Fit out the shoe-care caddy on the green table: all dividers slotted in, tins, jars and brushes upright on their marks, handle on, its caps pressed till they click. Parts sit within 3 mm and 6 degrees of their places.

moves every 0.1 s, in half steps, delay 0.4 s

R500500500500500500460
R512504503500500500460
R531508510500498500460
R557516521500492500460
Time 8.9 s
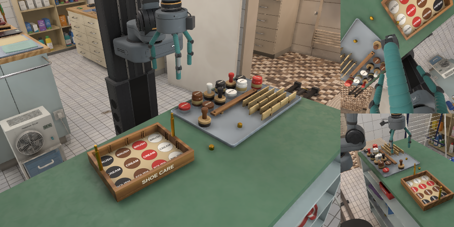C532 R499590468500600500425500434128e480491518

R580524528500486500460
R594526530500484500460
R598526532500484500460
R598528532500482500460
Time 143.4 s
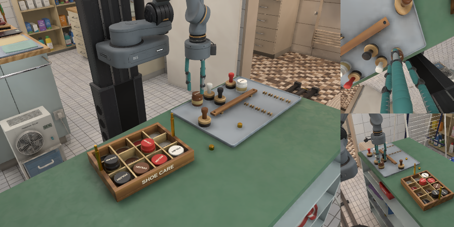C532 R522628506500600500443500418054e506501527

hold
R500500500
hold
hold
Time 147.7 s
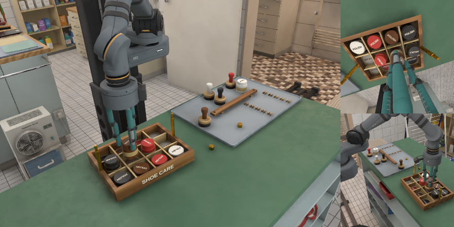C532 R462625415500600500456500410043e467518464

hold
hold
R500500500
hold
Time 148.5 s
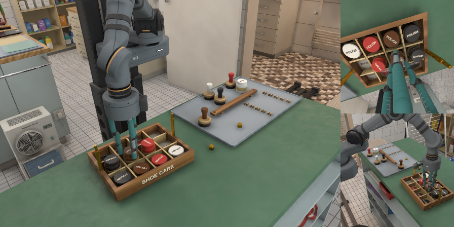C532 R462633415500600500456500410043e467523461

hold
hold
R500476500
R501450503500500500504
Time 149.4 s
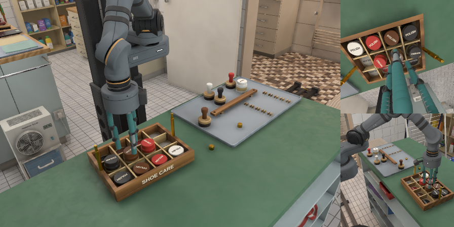C532 R462626416500600500456500410053e467520463

R577476580e550472571
R577488580e549478568
R579494581e546480565
R579498581e543482563
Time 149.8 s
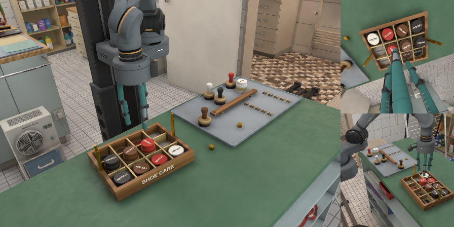C532 R473610426500600499456499410054e473508476

R577500580e541486562
R577498580
R577498580
R579498581
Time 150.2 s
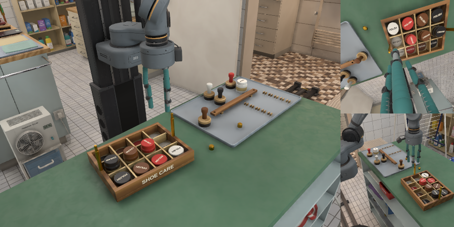C532 R490608444500600499456499410054e484502492

R578498578
R577500580
R577500580
R577498580
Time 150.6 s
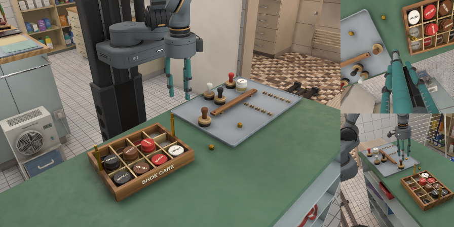C532 R509607464500600499456499410054e494498509

R578498578503498499500
R578498578
R578498578
R577500580
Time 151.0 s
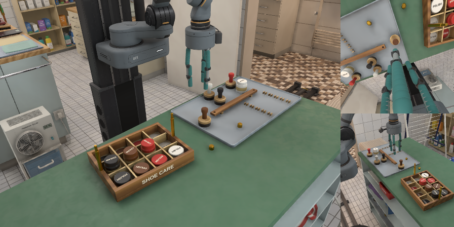C532 R526607482499600499456499410054e501497521

R577500580
R577500580
R577502580
R578508578
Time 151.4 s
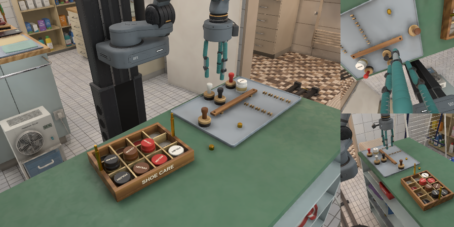C532 R541607497499600500456500410054e506498529

R576516577e545526540
R571534573
R563550566
R546564547
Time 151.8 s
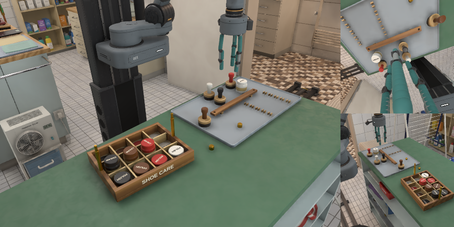C532 R558607515499600500456500410054e514500538

R528568525
R511556510
R503536499
R499518497
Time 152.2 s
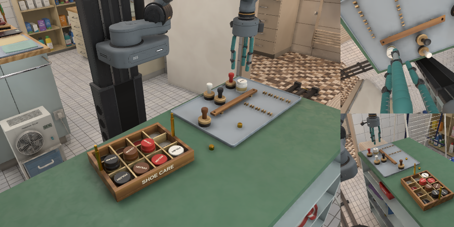C532 R572616530499600500456500410054e526507545

hold
hold
hold
hold
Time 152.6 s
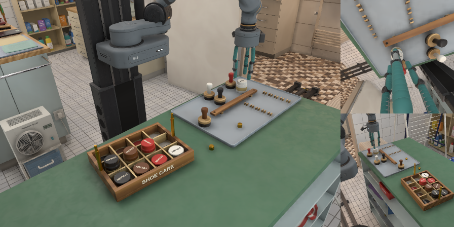C532 R575627533500600500456500410054e533514546

R500516500
R500532500
R500534500
R500524500500500500486
R500512500
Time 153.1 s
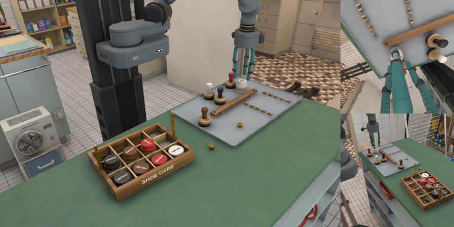C532 R575627533500600500456500410054e533514546

R500506500
hold
hold
hold
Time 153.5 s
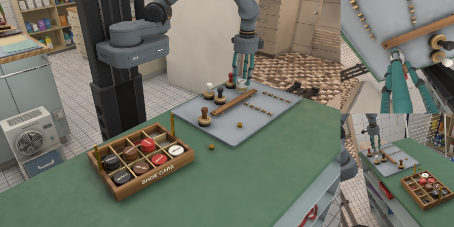C532 R575633533500600501456500410052e536517545

hold
hold
R498480499
R494456495
R481434480
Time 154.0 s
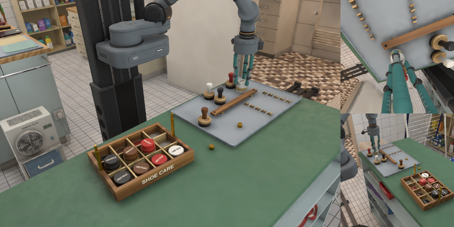C532 R575634533500600501456500410043e536517545

R466424461
R452430443499498502500
R441446434499496502500
R436460426502496501500
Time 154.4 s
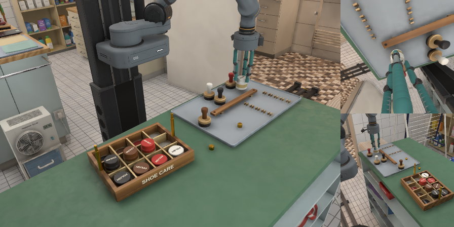C532 R573625531500600500457500410043e531512545

R430468424501496503500
R429474421499496502500e457482470
R431476422499496502500
R430476424499496502500
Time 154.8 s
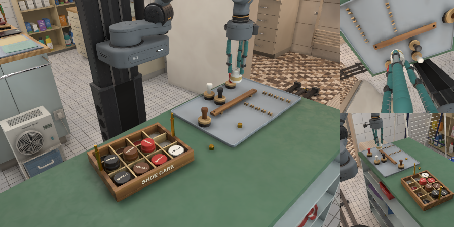C532 R563613519501600500458500409043e522504541

R431478422499496502500
R430478419500496500500
R431476422500496500500
R431476422499496502500
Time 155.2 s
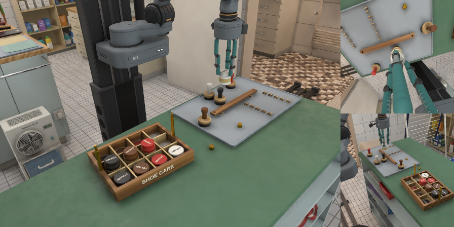C532 R548607502500600500461500408043e512500533

R431476422499496502500
R431478422499496502500
R431478422499496502500
R431476422500496500500
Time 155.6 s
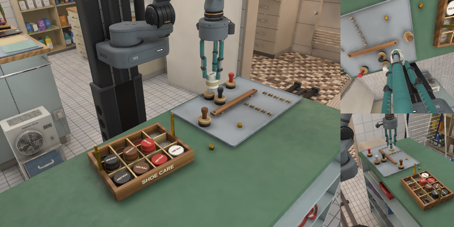C532 R532602484501600500464501407043e503497525

R431478422500496500500
R431480422500496500500
R431484422499496502500
R430492419497496501500e474514445
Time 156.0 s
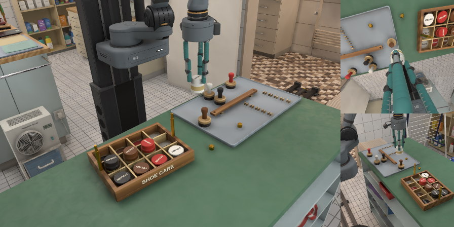C532 R517597467500600500467500405043e496496515

R431502422498496499500e473520440
R435524428500496500500
R444550437
R466578459497498501500
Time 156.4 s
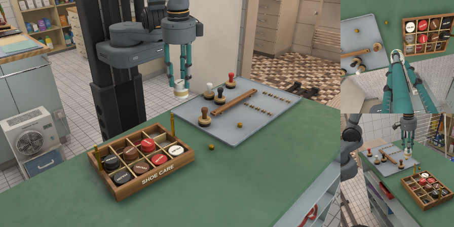C532 R500593447500600500471500404043e488498500

R486594484
R498592499
R503578504
R503556504
